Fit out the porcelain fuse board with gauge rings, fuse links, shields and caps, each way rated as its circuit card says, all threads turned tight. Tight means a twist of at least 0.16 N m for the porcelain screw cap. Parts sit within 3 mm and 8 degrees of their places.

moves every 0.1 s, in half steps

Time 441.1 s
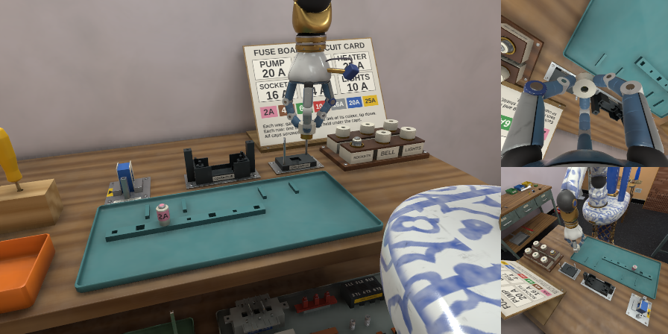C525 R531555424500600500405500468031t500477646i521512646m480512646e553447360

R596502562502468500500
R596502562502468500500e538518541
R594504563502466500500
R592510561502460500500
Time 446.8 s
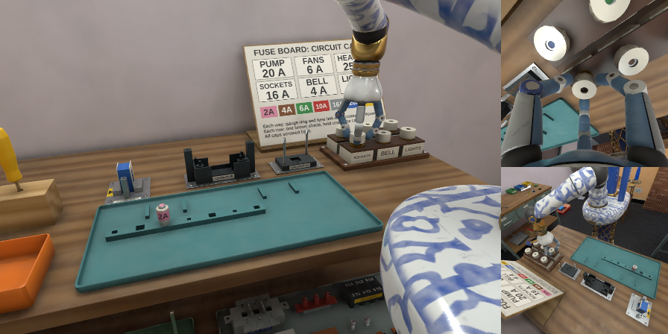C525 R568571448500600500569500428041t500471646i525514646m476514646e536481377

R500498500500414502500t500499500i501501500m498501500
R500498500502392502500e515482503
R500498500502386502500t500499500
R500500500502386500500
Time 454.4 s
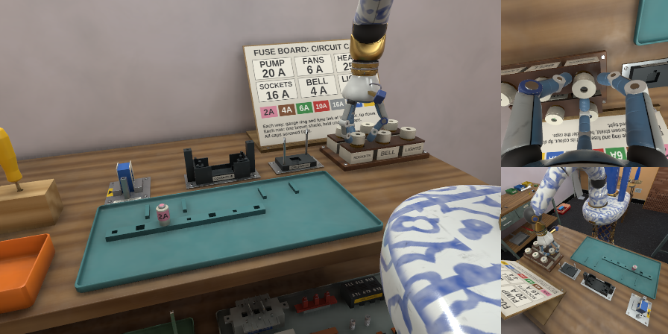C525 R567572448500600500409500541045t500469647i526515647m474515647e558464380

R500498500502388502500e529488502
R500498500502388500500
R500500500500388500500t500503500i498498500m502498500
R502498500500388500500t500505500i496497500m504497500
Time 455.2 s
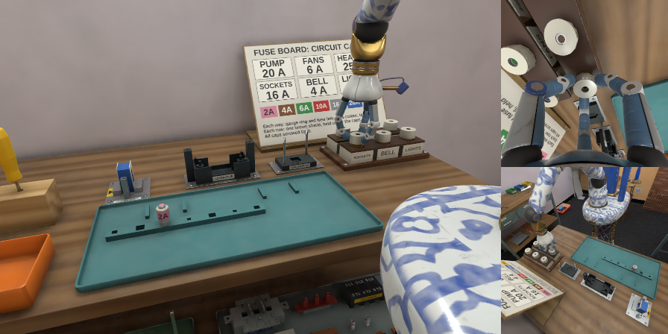C525 R568572448500600500439500421035t500475647i522514647m477512647e569461381

Rt500507497i491494496m510495496
R500500498500508500500t500514493i481488490m519490490
R500500498500546500500t500519490i475484485m526486485e479502497
R500500498498588500500i476485486m525487486
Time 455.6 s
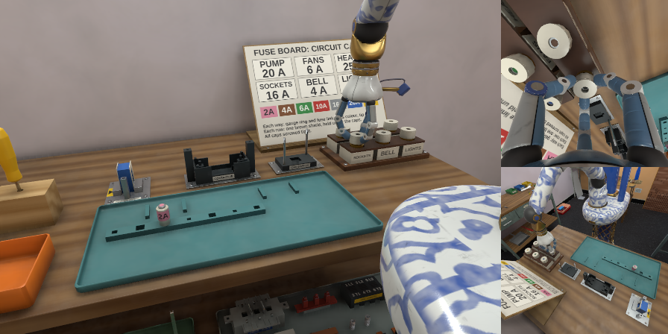C525 R568572448500600500423500436032t500477646i522511646m480512646e568461381

R500500498498610500500i476487486
R500500498498614500500i475489487m522487487
R500500498500612498500m522486487e462510496
R498500498498614498500
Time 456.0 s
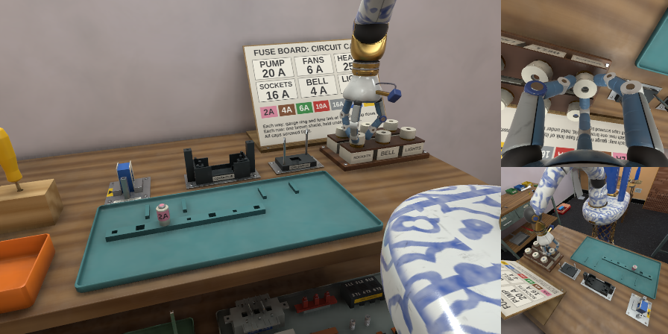C525 R568572448500600500401500512031t500477646i522511646m480512646e561463380

R498502498498614500500
R498502498498612500500
R498502498498612498500e464518496
R498502498498612498500
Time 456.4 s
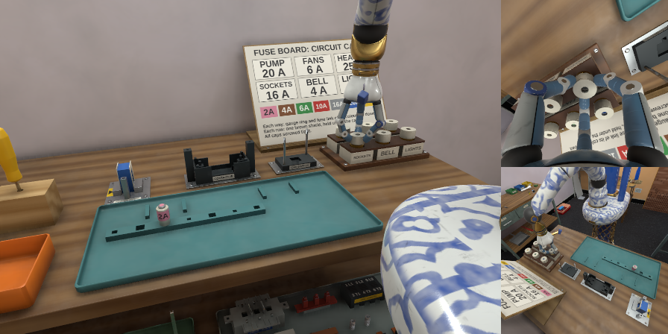C525 R568572448500600500441500581031t500477646i521511646m480511646e554465380

R498502498498614498500
R498502498498614500500
R498504498498614500500e469520497
R498504498498614498500
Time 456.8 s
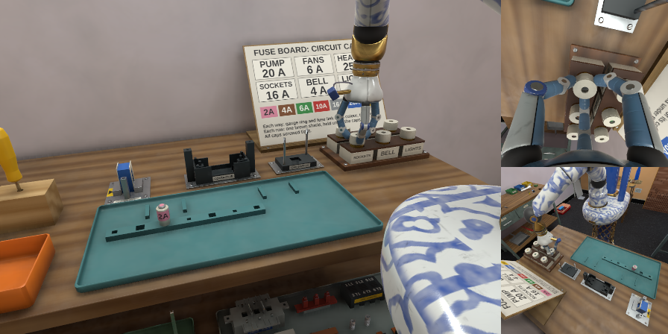C525 R568572448500600500519500598031t500477646i521512646m480512646e548469379

R498504498498612498500
R500504498498612498500
R500504498498612498500e473526498
R500504498498614498500
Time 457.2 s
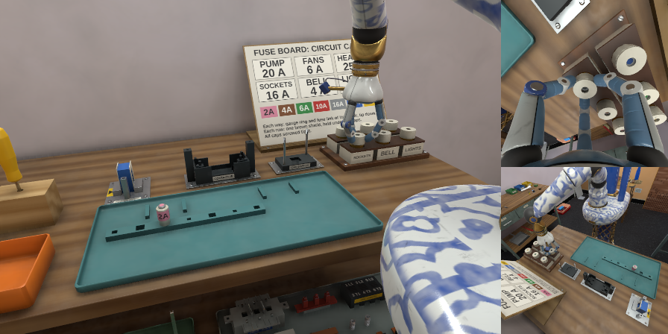C525 R568572448500600500578500562031t500477646i521512646m480512646e543473378

R500504498498614500500
R500504498498612500500t500518492i475489487m522485487e479524499
R500506498498612498500
R500506498498614498500t500514494i480492491m516488491
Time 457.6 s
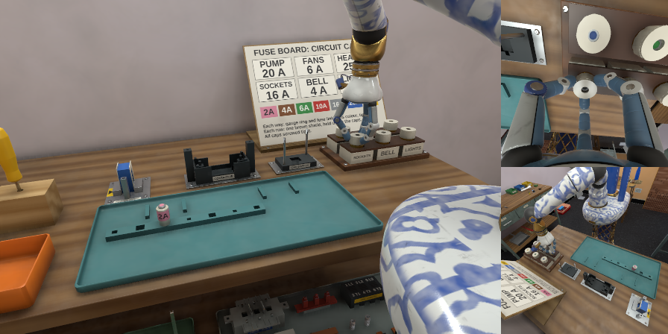C525 R567572448500600501597500475031t500477646i521512646m480512646e538478378

R502506498498614498500t500505499i493497498m506496498e484524500
R502506498496606499500t500499500i501500500m500501500
R500506498498566500500t500499500i501501500m499501500
R502506498498526500500t500499499i501501500m498501500
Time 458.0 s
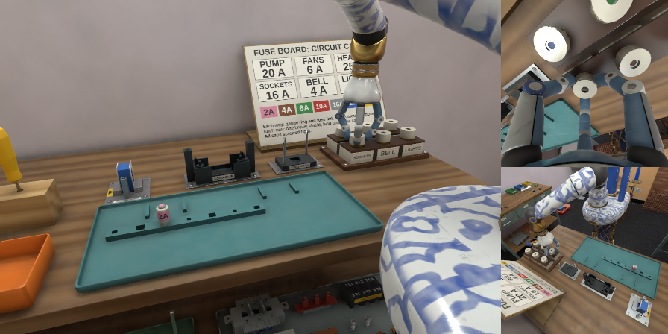C525 R567572448500600501566501424035t500475646i524512646m479513646e536482378

Rt500498500i501502500m498501500
Rt500497500i502502500m497502500
Rt500497500i502502500
Rm498501500
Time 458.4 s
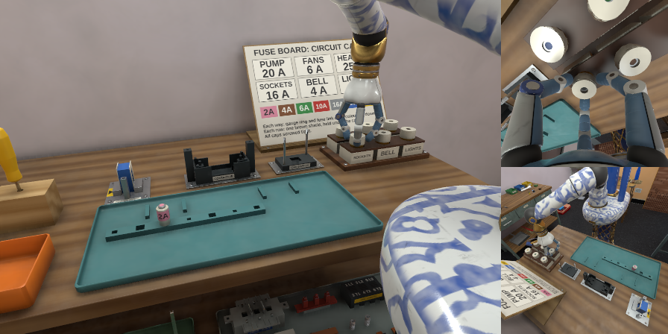C525 R568573447500600500565500424041t500471646i526514646m476514646e536482378

R500498500502476500500m498501500e498500500
R500498500502432500500t500499500m498501500
R500500500502400502500i500501500
R500500502502388502500e517480502
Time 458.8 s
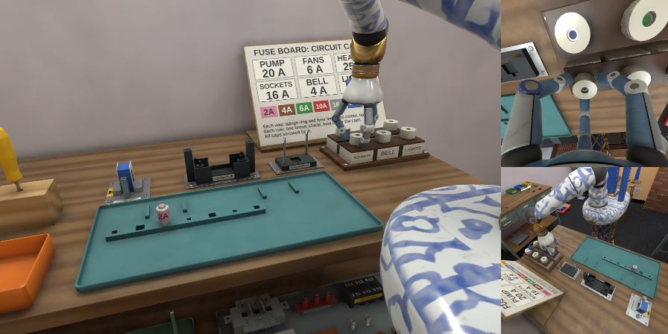C525 R568573448500600500594500466044t500470646i526515646m474515646e537480378

R500498500500386502500t500499500m499500500
R498498500502386502500i501500500
R500498500502386502500e519478502
R500498500502388502500
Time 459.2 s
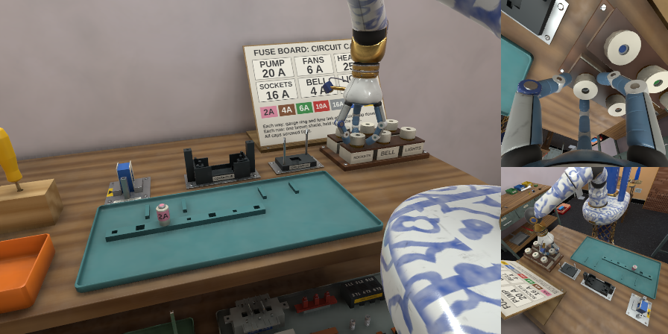C525 R567573448500600500589500546045t500469646i527515646m474515646e541475378

R500498500502386502500
R502498500502388502500
R500498502502388500500e523482503
R498498500500388500500
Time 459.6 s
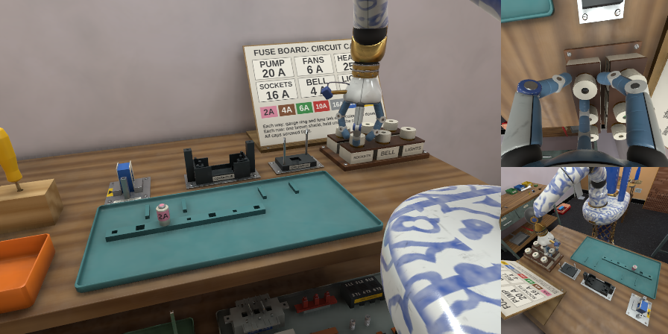C525 R567573448500600501527499596045t500469646i527515646m474515646e546470379

R500498500500388500500
R502498500500386502500e525484503
R500498500502386502500
R498500500502388502500
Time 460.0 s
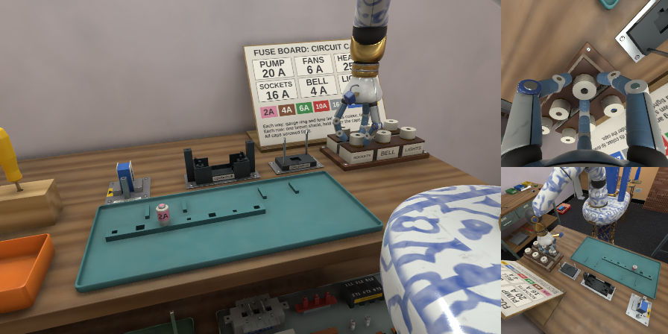C525 R567573448500600500458500591045t500469646i527515646m474515646e551467379

R500498502502388502500
R502498500500388500500
R500498500502386500500e527488502
R500498500502386500500
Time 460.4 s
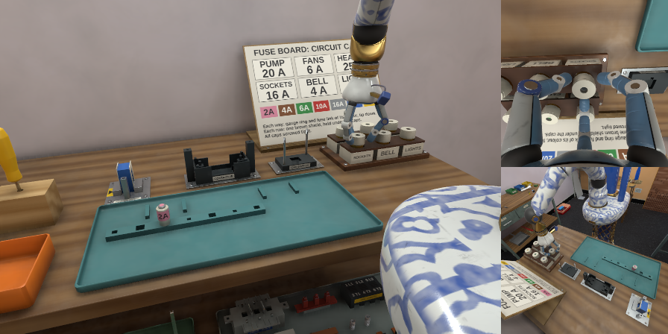C525 R568573448500600500402500521045t500469646i527515646m474515646e558464380

R500498500500388500500
R500498500500388500500
R500500500500388502500t500504500i496498500m504498500e530492504
R502498500502388502500
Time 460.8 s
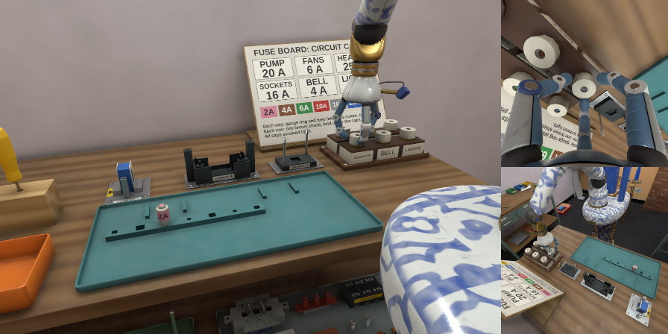C525 R567573448500600500418500443042t500471646i526514647m475514646e565462381

R502498502502412500500i496498500
R500498500500456500500t500504500i496498500m504498500
R498500500t500504500i496498500m501499500
Ri500501500m499501500
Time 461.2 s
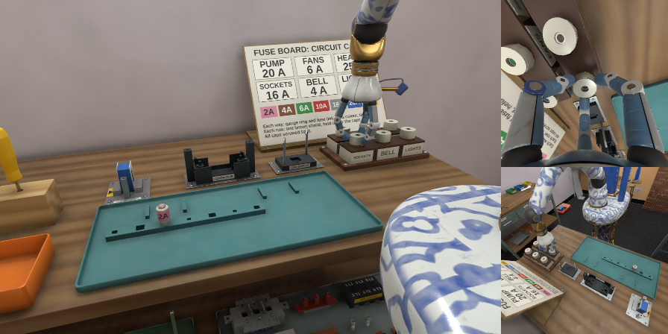C525 R567572448500600500439500421036t500475646i523513647m478513646e568461381

Rt500506498i490495496m508495497
R500500500500524500500t500513494i480489490m519489491
R500502498500564500500t500521490i472483483m527484484
R500502498500594500500t500518492i475486486m523487487
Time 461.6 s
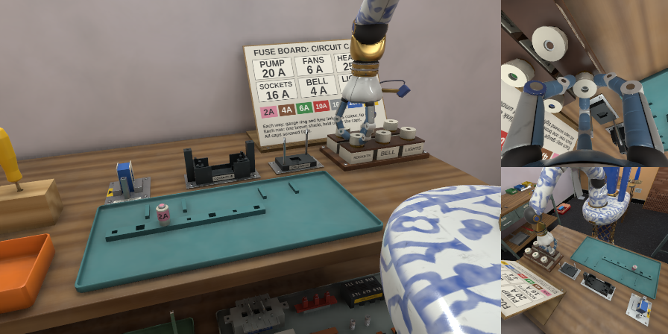C525 R568573448500600500418500443032t500476646i522511646m480511646e567461381

R500500498498604500500t500516493i477488488m521488489e464508496
R500500498498606500500t500518491i474487485m523487487
R500502498498606498500t500521489i472485483m526485484
R500502498498606498500t500522489i470485482m527485483
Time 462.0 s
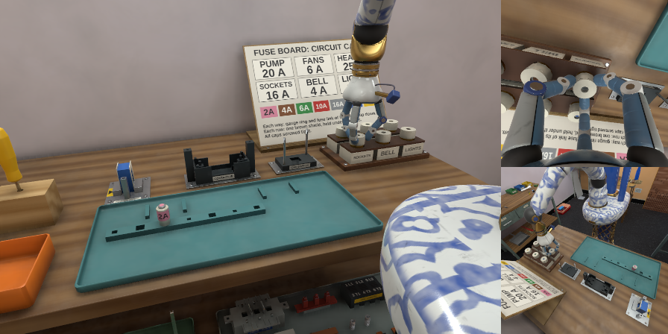C525 R568573448500600500401500515031t500477645i521511646m480512645e560463380

R498502498498606498500
R498502498498606500500
R498502498498608500500e466516495
R498502498498608498500
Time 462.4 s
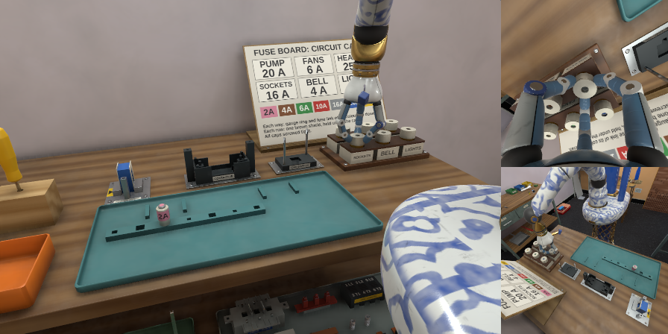C525 R568572448500600500440500580031t500477645i521511646m480512645e554466380

R498504498498606498500
R498504498498604500500
R498504498498606500500
R498504498498606498500e469522497
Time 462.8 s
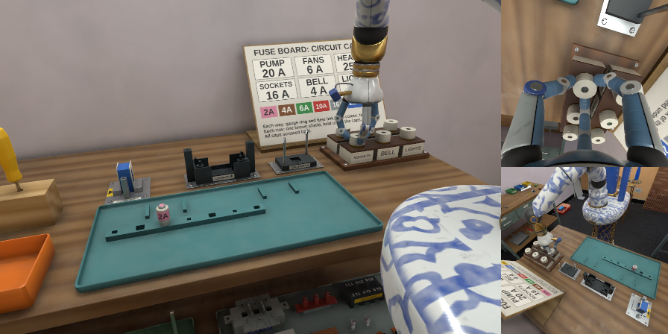C525 R568572448500600500512500599031t500477645i521511646m480512645e549469379

R498504498498606498500
R498504498498606498500
R498504498498606498500
R498506498498606498500e475526497
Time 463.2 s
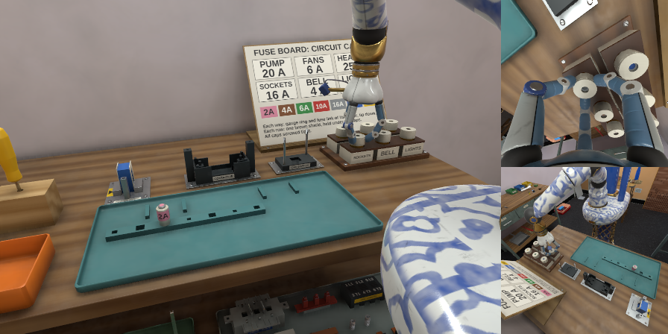C525 R568572448500600500571500570031t500477645i522511646m480513645e543473379

R500506498498606498500
R500506498498606500500
R500506500498606500500m525483484e480526500
R500506498498606498500
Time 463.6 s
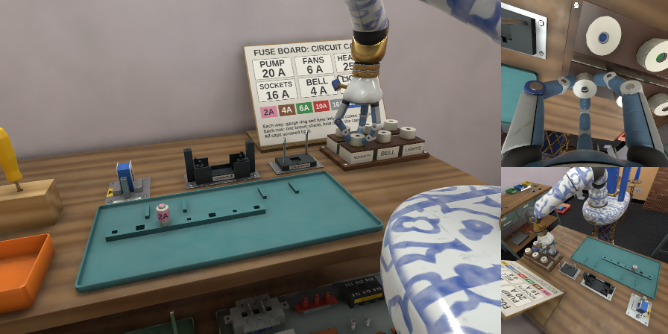C525 R568572448500600501600500491031t500477645i522511646m481512645e539478378

R500506498498606498500
R500506498498600498500
R500506500496592499500e486526501
R502506500498568500500i467490482m522481485
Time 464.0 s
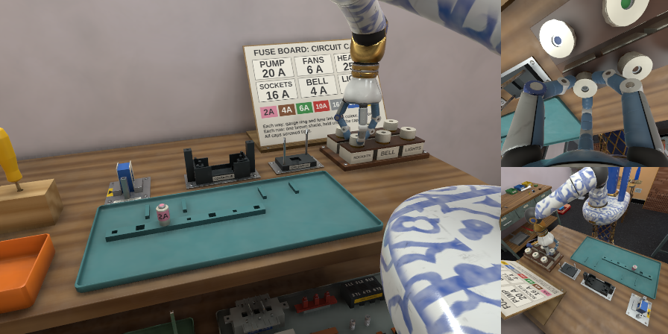C525 R567572448500600500572500430031t500477645i525507646m485515645e535482378

R502506500498534500500i466492482m519478485
Ri465494481m518477485
hold
Rt501521489i464495482m517476485
R502504500500502500500t500511495i481495493m511490494
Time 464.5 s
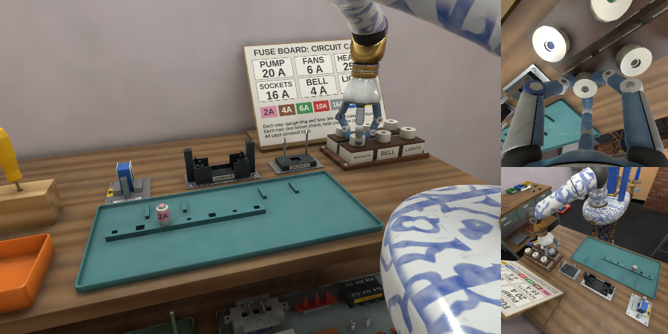C525 R567572448500600500566500425031t500477645i524506645m485515645e535483378

Rt500501500i500500501m501500500
Rt500499500i501500500m499500500
Rt500499500i501501500m498500500
Rt500498500i501502500m498500500
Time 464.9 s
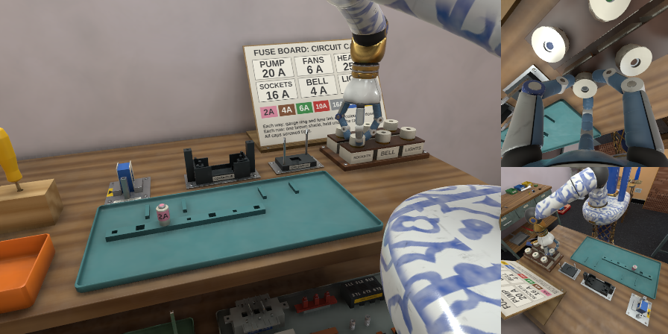C525 R567573448500600501565500424035t500475646i527507646m483517645e535483378

Rt500498500i501502500m498500500
R502500500t500497500i502502500m497501500
Rm498501500
R502496500i500502500m496501500
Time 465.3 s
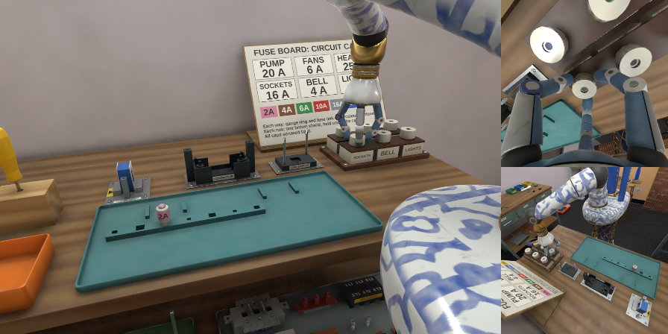C525 R567573448500600500565500424040t500472646i528508646m481518645e535483378

R502480500t500499500i499504500m495499501
R502458500t500497500i500506500m493499501
R502430498t500491501i505508501m489502502
R503412493m491502501
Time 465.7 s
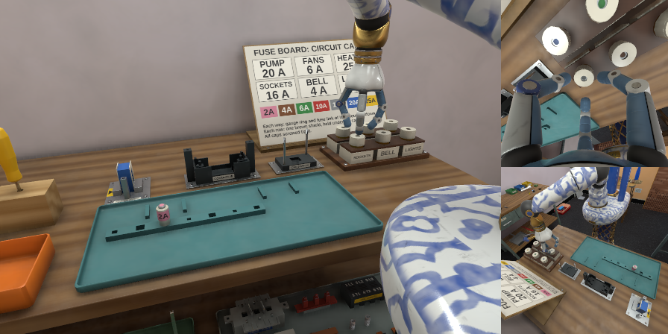C525 R568562447500600501565501424051t500466646i530515646m472518647e535478376

R511408477i505505501e502452471
R519416459m497501500e498450464
R527434439e494446456
R534452423i500501500e493446450
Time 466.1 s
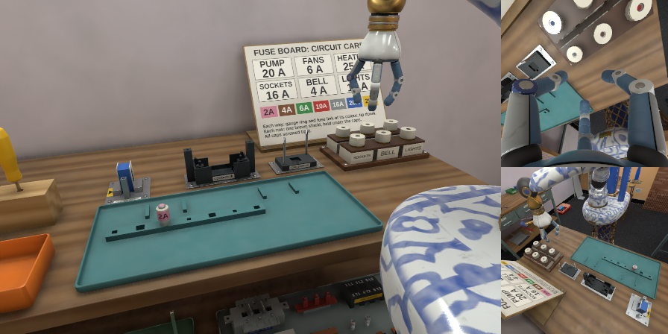C525 R572546438500600501565501424059t500463647i533519647m468519647e535467368

R537470412
R539482409
R538488415496498499500
R532492425
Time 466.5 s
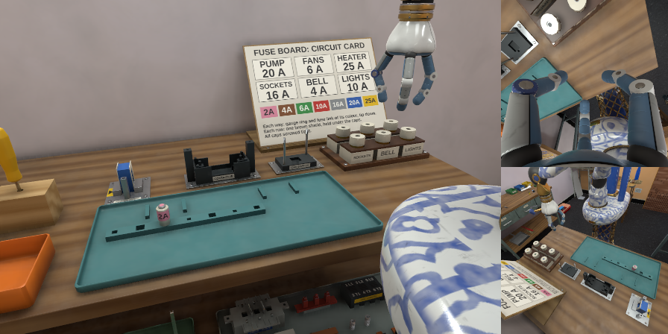C525 R580542420500600501565501424059t500463647i533519647m468519647e535456357

R525494445e498482472
R516496464
R510500481
hold
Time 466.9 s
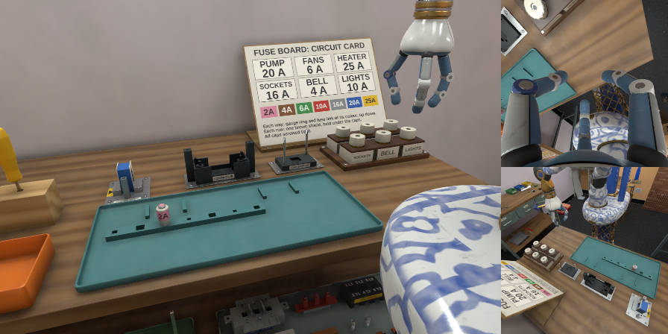C525 R583541413500600500565500424059t500463647i533519647m468519647e535453352

hold
hold
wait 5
R500498500
hold
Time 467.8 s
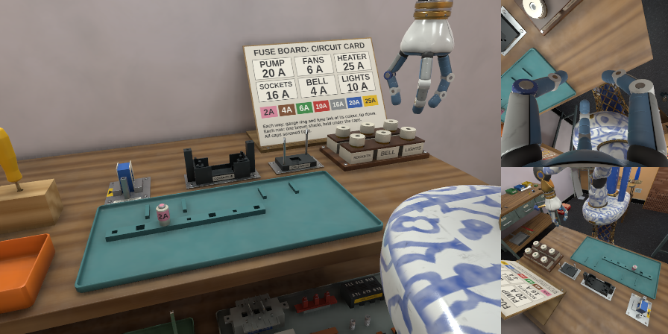C525 R583541413500600500565500424059t500463647i533519647m468519647e535453353

hold
R500500500
hold
hold
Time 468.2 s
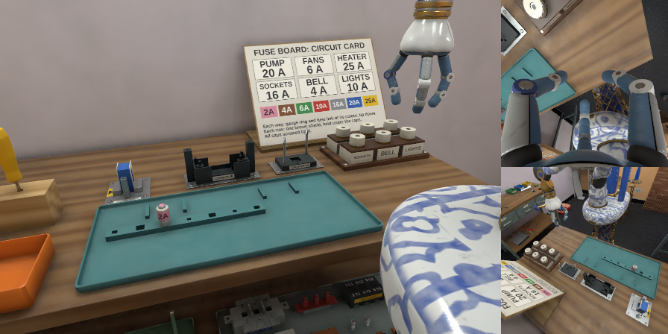C525 R583541413500600500565500424059t500463647i533519647m468519647e535453353

done
